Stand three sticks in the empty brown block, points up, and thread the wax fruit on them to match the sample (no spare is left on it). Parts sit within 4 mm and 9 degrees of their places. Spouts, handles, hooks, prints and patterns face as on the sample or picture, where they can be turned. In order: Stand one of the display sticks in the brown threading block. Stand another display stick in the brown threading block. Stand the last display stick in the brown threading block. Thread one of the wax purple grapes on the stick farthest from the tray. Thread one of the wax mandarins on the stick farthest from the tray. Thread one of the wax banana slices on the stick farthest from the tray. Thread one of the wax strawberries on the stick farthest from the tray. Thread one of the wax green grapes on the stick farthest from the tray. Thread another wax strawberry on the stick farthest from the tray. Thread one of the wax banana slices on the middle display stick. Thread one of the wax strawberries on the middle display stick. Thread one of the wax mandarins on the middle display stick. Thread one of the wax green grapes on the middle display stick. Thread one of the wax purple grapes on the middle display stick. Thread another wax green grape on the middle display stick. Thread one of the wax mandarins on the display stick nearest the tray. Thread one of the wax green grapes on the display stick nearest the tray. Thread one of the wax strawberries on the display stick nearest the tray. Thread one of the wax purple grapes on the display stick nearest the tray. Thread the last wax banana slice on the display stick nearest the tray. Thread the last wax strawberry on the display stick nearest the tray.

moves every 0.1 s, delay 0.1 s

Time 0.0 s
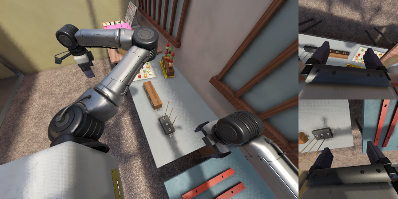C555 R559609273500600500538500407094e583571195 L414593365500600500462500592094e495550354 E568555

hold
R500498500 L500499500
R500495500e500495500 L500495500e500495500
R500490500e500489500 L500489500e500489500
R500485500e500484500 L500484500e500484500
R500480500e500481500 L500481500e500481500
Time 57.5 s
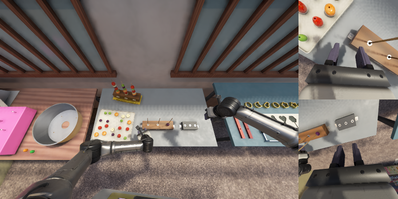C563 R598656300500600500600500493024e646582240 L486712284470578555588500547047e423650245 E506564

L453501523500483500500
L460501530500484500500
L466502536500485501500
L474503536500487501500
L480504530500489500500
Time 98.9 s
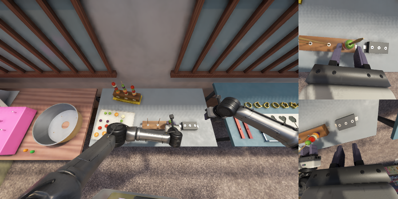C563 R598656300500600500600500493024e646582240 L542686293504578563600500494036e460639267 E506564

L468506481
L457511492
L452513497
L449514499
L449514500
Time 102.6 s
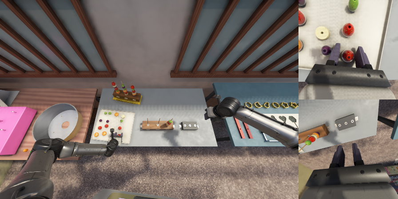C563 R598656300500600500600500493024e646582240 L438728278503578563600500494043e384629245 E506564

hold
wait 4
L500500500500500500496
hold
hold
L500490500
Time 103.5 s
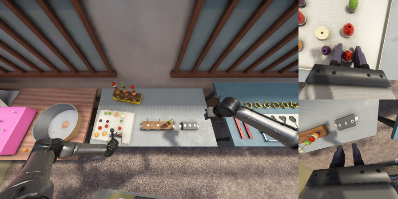C563 R598656300500600500600500493024e646582240 L438728278504578563600500494032e384629245 E506564

L501479500
L505468501
L514461502
L528463503
L540468505
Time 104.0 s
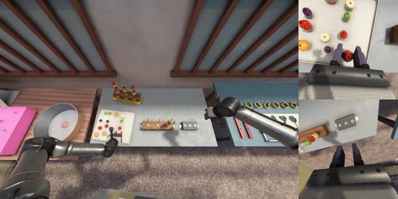C563 R598656300500600500600500493024e646582240 L442713278503578563600500494032e379624246 E506564

L548472505e520509518
L549474505
L548474505
L548474505
L548474505
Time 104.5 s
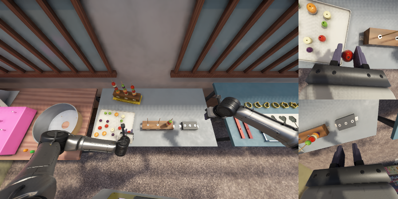C563 R598656300500600500600500493024e646582240 L467698281503578563600500494032e389628254 E506564

L548474505
L548474505
L548474505
L548473505e543506518
L548473505
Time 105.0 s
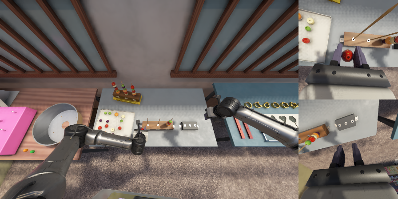C563 R598656300500600500600500493024e646582240 L493683285503578563600500494032e409635263 E506564

L548474505
L548474505
L547474505
L547474505
L547474504
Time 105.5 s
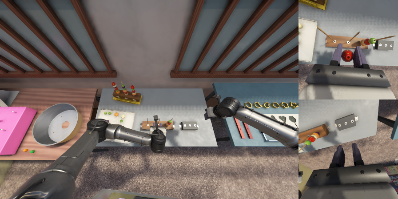C563 R598656300500600500600500493024e646582240 L519669288503578563600500494032e435636272 E506564

L547474505
L540478504
L532483503
L520491502
L511498501
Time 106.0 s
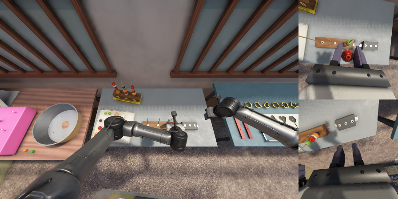C563 R598656300500600500600500493024e646582240 L541658291503578563600500494032e458632275 E506564

L504502500
L501503500
hold
hold
hold
L500501509
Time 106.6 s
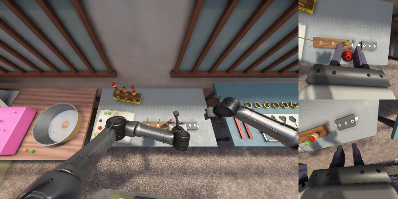C563 R598656300500600500600500493024e646582240 L542658291503578563600500494032e461632275 E506564

L501501517
L502500523
L502501524
L501503518
L501504510
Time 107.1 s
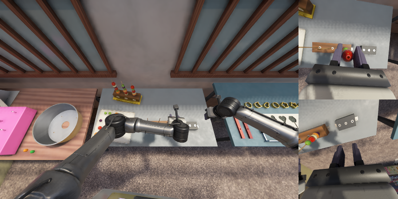C563 R598656300500600500600500493024e646582240 L543659301503578563600500495032e460630278 E506564

L501505503
L500508500
L500516500
L500524500
L500532499
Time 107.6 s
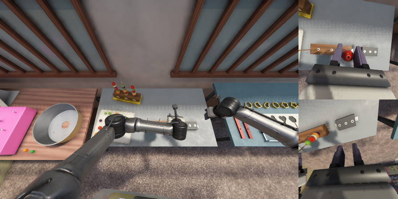C563 R598656300500600500600500493024e646582240 L543665303503578563600500494032e460630277 E506564

L500536499
L500530499
L500519499
L500509500
hold
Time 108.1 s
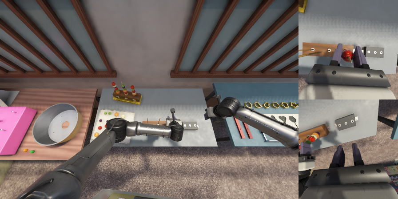C563 R598656300500600500600500493024e646582240 L543679302503578563600500494032e460634273 E506564

hold
hold
L500500500500500500511
hold
hold
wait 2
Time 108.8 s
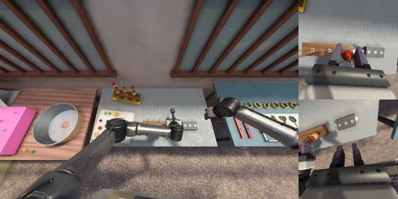C563 R598656300500600500600500493024e646582240 L543680303503578563600500494041e460634273 E506564

hold
L500499495
L499498487
L497498476
L494497466
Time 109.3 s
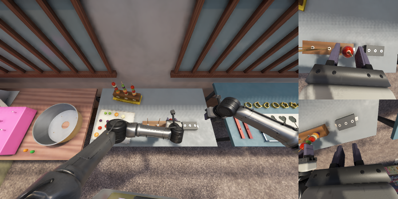C563 R598656300500600500600500493024e646582240 L543679299503578563600500494043e460635272 E506564

L486499466500500500497
L475504475
L464510486
L456514494
L452515499
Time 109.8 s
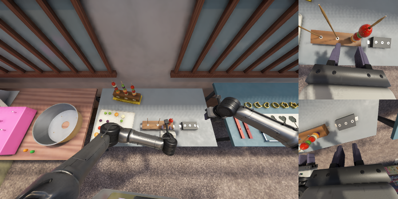C563 R598656300500600500600500493024e646582240 L530681285504578563600500494040e450640268 E506564

L450516501
L450516502
L451516504
L452516509
L452517513
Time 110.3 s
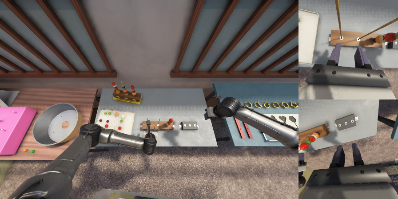C563 R598656300500600500600500493024e646582240 L504690285504578563600500494040e425639266 E506564

L454516517
L456516521
L457516524
L458516527
L459516528
